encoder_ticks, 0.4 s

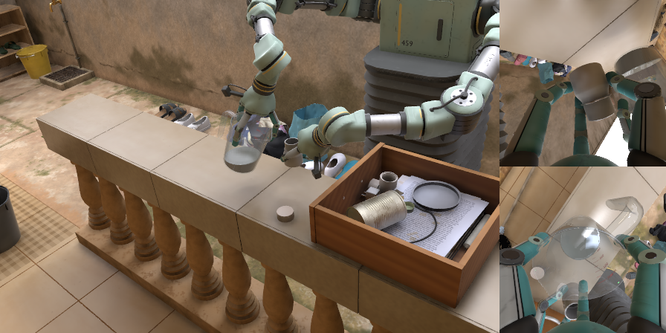R joints 110 26 -125 82 -118 99 14, 595 -273 204, 9 -39 -92, -99 -14 -4, 109, tips 0 -63 147, 51 31 147, -55 33 147. L joints 71 6 -77 63 -90 74 8, 523 -160 133, -23 -73 -65, 96 -27 -3, 41, tips 0 46 147, 14 -16 150, -13 -13 150. Torso joints 289. Camera 1414 545 842, -59 -60 -55, -65 75 -12
3301,2339,630,2983,709,3175,2209,109,0,-63,147,51,31,147,-55,33,147,2853,2111,1170,2759,1027,2888,2142,41,0,46,147,14,-16,150,-13,-13,150,289

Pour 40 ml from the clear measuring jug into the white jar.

3340,2343,603,3086,678,3122,2043,94,1,-41,147,16,12,141,-19,13,143,2851,2111,1172,2756,1031,2889,2155,26,0,23,142,6,-2,145,-7,-2,146,289
